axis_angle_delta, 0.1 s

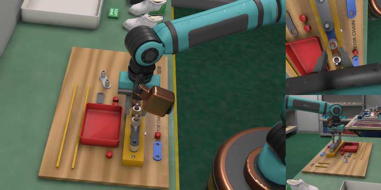R 702 -4 73, 0 -1 -100, -92 39 0, 34. Camera 1132 930 972, -33 -70 -63, -93 35 10

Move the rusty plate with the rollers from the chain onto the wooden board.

position: -0.2 0.4 -2.0; rotation: 0.99 -0.10 0.06 0.3
